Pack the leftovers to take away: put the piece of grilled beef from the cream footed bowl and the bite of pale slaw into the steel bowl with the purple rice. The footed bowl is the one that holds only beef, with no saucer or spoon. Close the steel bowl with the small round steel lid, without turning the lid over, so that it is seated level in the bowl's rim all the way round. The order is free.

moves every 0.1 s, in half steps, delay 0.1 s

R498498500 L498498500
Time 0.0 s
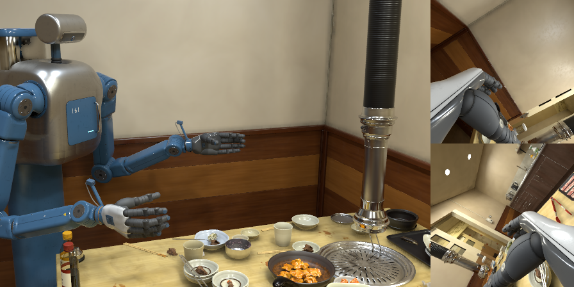C514 R453645618595483525526501403136t521485675i530648677m506649678r482650673l460647646e286684663 L515628776567486427426498433136t521515675i530352677m506351678r482350673l460353646e357683835

hold
Li501500500m501500500r500515502l500503502
Li503500500m502500500r501559491l502531509
Lm503500500r502584458l509576494
Li503499500r503572424l511587455
Lr501534433l506556432
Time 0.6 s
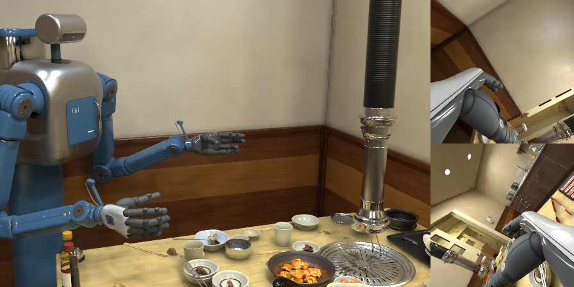C514 R453645618595483525526501403136t521485675i530648677m506649678r482650673l460647646e286684663 L515628776567486427426498433136t521515675i532352677m508351678r483410662l463389655e358683835

Lr501507464l502517451
R498498500 Lr501500491l501499481
Li500501500r501499497l501499494
R498496498 L502494488504502497500t500496501i500504501m500504500l501498494
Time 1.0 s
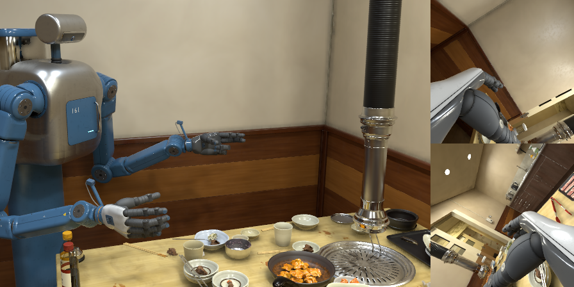C514 R453645618595483525526501403136t521485675i530648677m506649678r482650673l460647646e286684663 L515628776567486427426498433136t521516675i534352677m509351678r485444595l469446590e357683835

R497492496 L509486468510506496500t500493502i500506501m500507500l500499496
R497488492 L518478445519508493500t500490501i500506499m500510500
R496482488 L525472425527512492500t500490500i500504498m500511500
R496474485 L528466410529516489500t500489500m500511500e606480542
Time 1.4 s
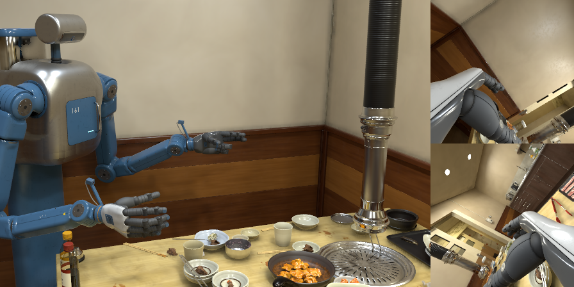C514 R453644617595483525526501403136t521485675i530648677m506649678r482650673l460647646e286684661 L517626769564490424424505436128t522509677i533362680m509358678r486443593l470445585e364683837

R495466481 L530462406531516489500t500490500i500504499m500511500e619472546
R494462475 L530464406533516491500t500490500i500507500m500511500
R493456471 L528462406533516489500t500489500i500510500m500511500
R493452467 L528464406533516489500t500489500i500511500m500511500
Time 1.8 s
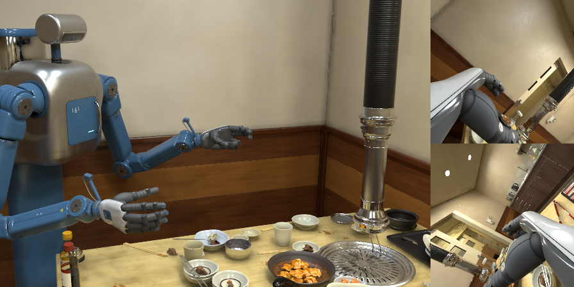C514 R453638613595483525526501403136t521484675i530648677m506649678r482650673l460647646e286682654 L523620749555503416418524447104t522496677i533368678m509372678r486443593l469445585e387678844

R492446463 L530466406531516491500t500489500i500511500m500511500
R491442459e499472427 L528468410531516491500t500490500i500511500m500511500e632432526
R491438457e498468423 L526472419531516489500t500491500i500511500m500511500
R489436457e498464423 L525476427531516489500t500491500i500511500m500511500
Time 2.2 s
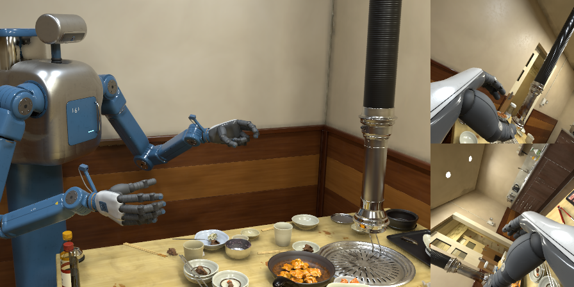C514 R452627604595483525526501403136t521484675i530648677m506649678r482650673l460647646e285677640 L529615728546518413416540464077t522482677i533382678m509386678r486443593l469445585e414668848

R489432455e500460423 L523480429533516491500t500491500i500511500m500511500
R490428451e502454423 L523482428533516491500t500491500i500511500m500511500
R490426449e502450423 L525484427533516489500t500490500i500511500m500510500
R490424447e500446423 L527486429531516489500t500490500i500511500m500505500e588426478
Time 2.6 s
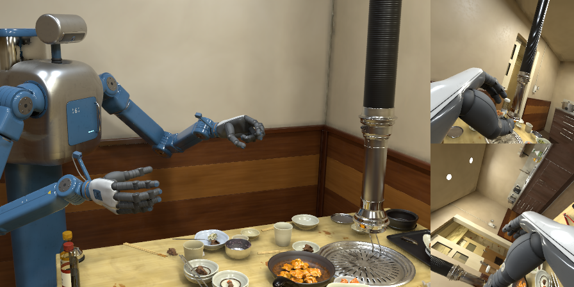C514 R450614594595483525526501403136t521484675i530648677m506649678r482650673l460647646e284669624 L535612712538535414417553485052t522472677i533396678m509400678r486443593l469445585e437651850

R490424447e500442423 L525484429531516489500t500496500i500505500m500503500e577442459
R488422447e498438425 L525484429531516491500t500496500i500504500e569452449
R488422447e497434430 L527486431531516491500m500502500e569440449
R490420447e500430433 L526486437531516489500t500492498i500505499m500504499r500500498l501499497e570424458
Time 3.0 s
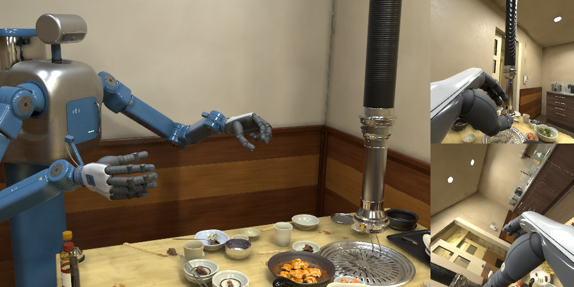C514 R448598583595483526526501403136t521484675i530648677m506649678r482650673l460647646e283656608 L541611696532551420421561507036t522464677i533406678m508406678r486443593l469445585e453639842

R489420445e498428436 L526486445531514489500t500498500i501500500m501500500r500500501l501500500e566416467
R488420447e496426440 L525490452529514489500i500499500r500500501
R488422449e497426446 L525490453529516489500
R488422449e498424450 L527490455531516489500
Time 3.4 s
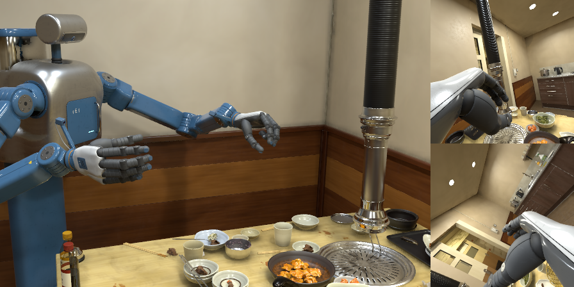C514 R447581571595483526526502404136t521484675i530648677m506649678r482650673l460647646e282640594 L547611683528566430428563530031t522460677i534408678m509407678r486443594l470445585e467622834

R490424451e497424454 L529490455531516489500
R490426451e497424458 L531490455531516489500
R489428453e496426464 L532490458531514489500
R489432455e497428468 L534490460531514489500
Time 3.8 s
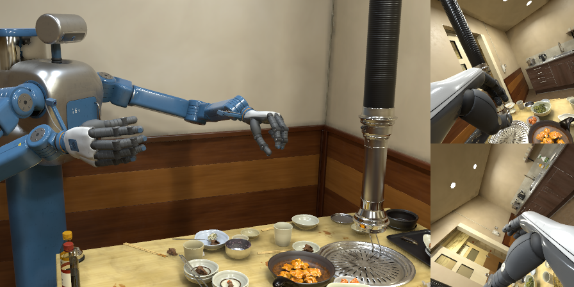C514 R445566559595483526526501404136t521484675i530648677m506649678r482650673l460647646e280623584 L554611673527578444438559552033t521461677i533407678m509407678r486443594l470445585e477603825

R489434459e500430472 L534488462531516489500
R490438461e500434476 L537488466531516489500
R490440463e503440479 L539486467531514489500
R491446467e501442482 L540486469531514489500
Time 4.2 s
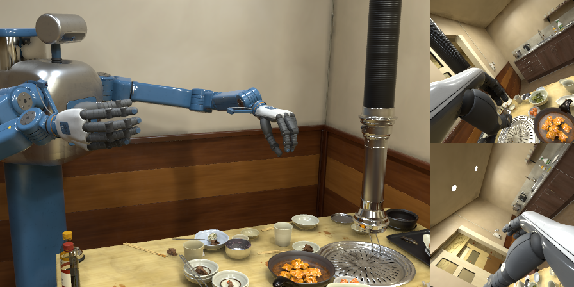C514 R444552549595483526526501404136t521484675i530648677m506649678r482650673l460647646e277607578 L562610666528587460450548572033t522461677i533407678m509407678r486443594l470445585e483587812

R493450471e502448486 L538486472531514489500
R492454473e504452487 L539488476530514487500
R490460477e505462491 L541486477528516487500
R491468483e505472493 L541488477530516487500
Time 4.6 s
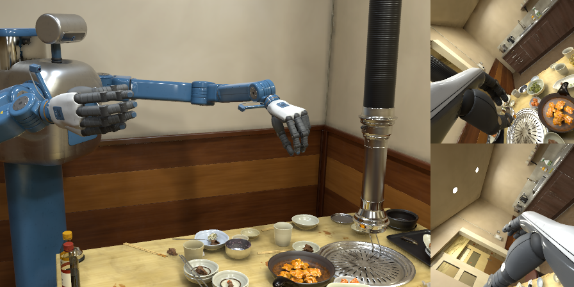C514 R443542541595483526526501403136t521484675i530648677m506649678r482650673l460647646e276595575 L572608660532592478462533586033t522461677i533407678m509407678r486443594l470445585e484576794

R494472487e507476493 L541486477530514487500
R494482491e509488494 L535488480526512488500
R495486495500500498500e510496496 L528490483523510490500
Re510504498 L517492491515508494500
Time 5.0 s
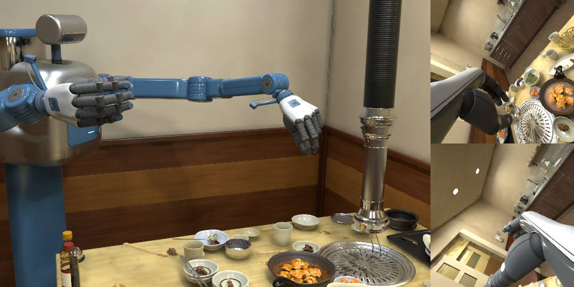C514 R442536537595483525526501403136t521484675i530648677m506649678r482650673l460647646e276588574 L581607656537593494474516595033t522461677i533407678m509407678r486443594l470445585e481569771

R495496505 L504498497507504495500
hold
L495498505500498498500
hold
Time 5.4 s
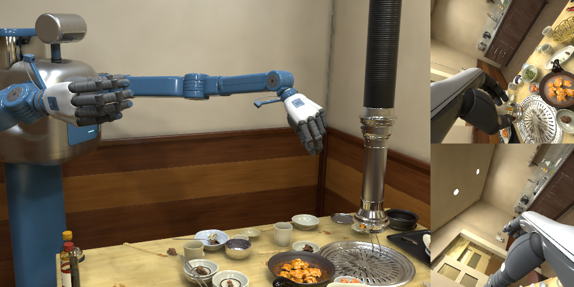C514 R442535537595482525526501403136t521484675i530648677m506649678r482650673l460647646e276588574 L584606655540592499478510597033t522461677i533407678m509407678r486443594l470445585e478565762

hold
hold
hold
hold
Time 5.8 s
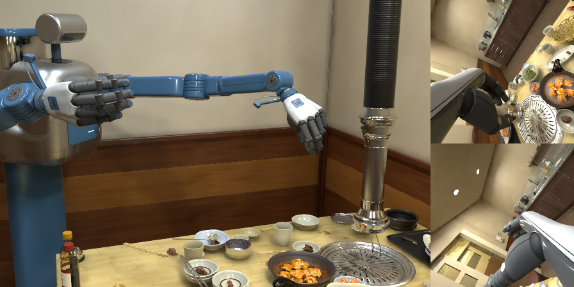C514 R442535537595482525526501403136t521484675i530648677m506649678r482650673l460647646e276588574 L584606655540592500478510597033t522461677i533407678m509407678r486443594l470445585e478565762

R493496509 L495496509
L494496511
hold
R495496507 L495496505
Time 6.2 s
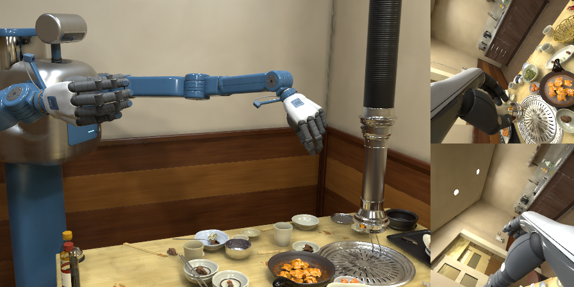C514 R442535537595482525526501403136t521484675i530648677m506649678r482650673l460647646e275587574 L584606655540592500477510597033t522461677i533407678m509407678r486443594l470445585e479565763

hold
hold
R497500505 L496498503
R497504505e508512497 L497504505e492510477
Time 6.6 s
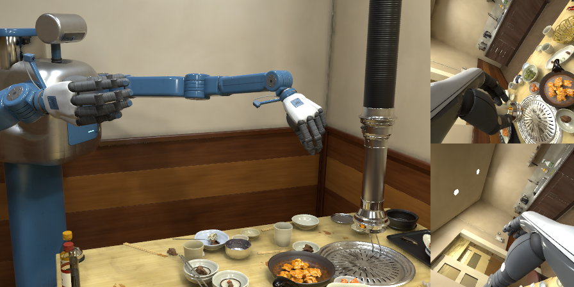C514 R441535537595482525526501403136t521484675i530648677m506649678r482650673l460647646e275587574 L584606655540592500478510597033t522461677i533407678m509407678r486443594l470445585e479565764

R495512505e508520497 L495514505e495520479
R494522503e508530499 L497522505e492526477
R496530503e508538499 L497528505e492530477
R497538505e510546498 L497536505e493540479
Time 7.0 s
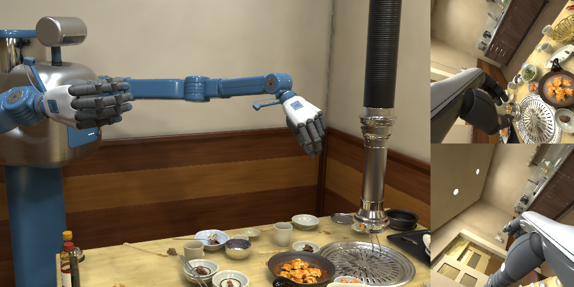C514 R441538537595482525526501403136t521484675i530648677m506649678r482650673l460647646e275590574 L584609655540592500478510597033t522461677i533407678m509407678r486443594l470445585e479569763

R497544505e508552499 L497544505e495548481
R497544505e508550499 L497544505e495544481
R495546505e508552499 L497546505e493546481
R495544505e508552499 L497542505e493546479
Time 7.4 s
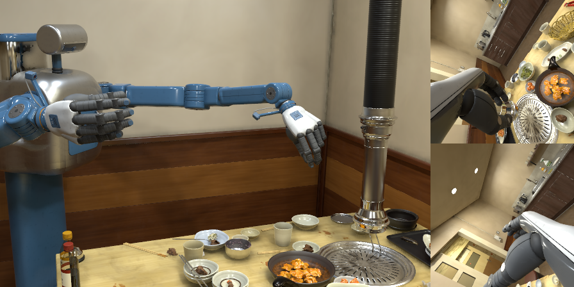C514 R442548537595482525526501403136t521484675i530648677m506649678r482650673l460647646e275599574 L584618655540592500478510597033t522461677i533407678m509407678r486443594l470445585e479578764

R495540505e508550499 L495538505e493546479
R497542505e508550499 L497540505e493546479
R497540505e508546499 L497540505e493544479
R497536505e508544499 L496536503e493540479
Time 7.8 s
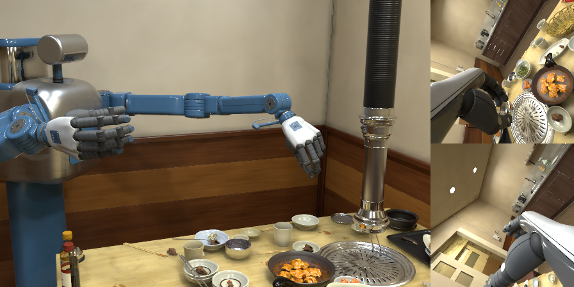C514 R441558537595482525526501403136t521484675i530648677m506649678r482650673l460647646e275609574 L584628655540592500478510597033t522461677i533407678m509407678r486443594l470445585e479587764

R495530505e508538499 L496530503e492534477
R495532505e508538499 L497530505e493536479
R497532505e508538497 L497530505e493536481
R497536505e508544497 L497538505e493542481
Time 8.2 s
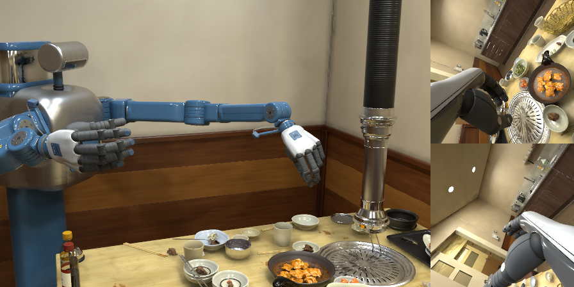C514 R441565537595482525526501403136t521484675i530648677m506649678r482650673l460647646e275617574 L584636655540592500478510597033t522461677i533407678m509407678r486443594l470445585e479595763

R496540503e508550499 L497542505e493546479
R496542503e508548499 L497540505e493546479
R496542503e508548499 L496540503e493544481
R495538505e508546499 L497538505e493544481
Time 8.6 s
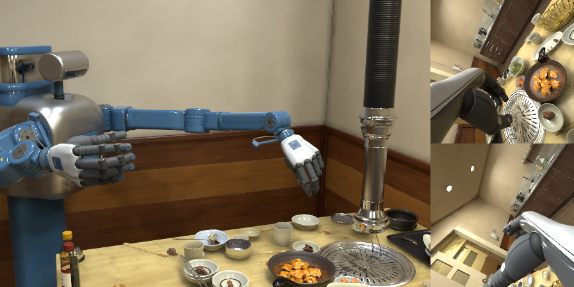C514 R442575537595482525526501403136t521484675i530648677m506649678r482650673l460647646e275626574 L584645655540592500478510597033t522461677i533407678m509407678r486443594l470445585e479604763

R497540505e508548499 L497540505e495546481
R497534505e508544499 L497534505e493540481
R497534505e508542499 L496534503e493538481
R497534505e506540499 L497532505e493536481
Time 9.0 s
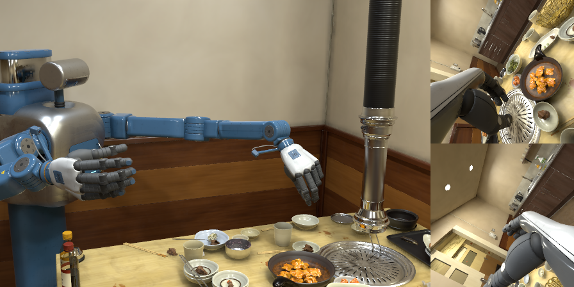C514 R442583537595482525526501403136t521484675i530648677m506649678r482650673l460647646e275635574 L584654655540592500478510597033t522461677i533407678m509407678r486443594l470445585e479613763

R496536503e506542499 L497536505e493540481
R496536503e508544499 L497536505e493540481
R497538505e506546499 L496540503e493544481
R497538505e506546499 L496538503e493544481
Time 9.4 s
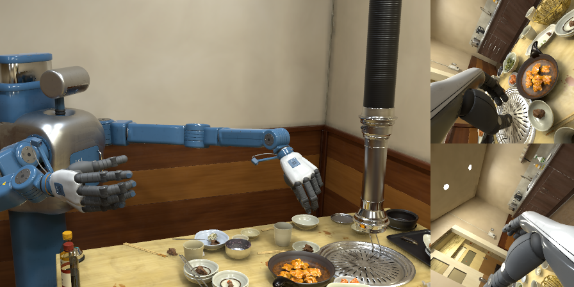C514 R441591537595482525526501403136t521484675i530648677m506649678r482650673l460647646e275643574 L584662655540592500478510597033t522461677i533407678m509407678r486443594l470445585e479621763

R496538503e506546499 L497538505e493544481
R496540503e506548499 L497538505e493544481
R497542505e506550499 L497542505e495546481
R497542505e506550499 L496542503e495548481
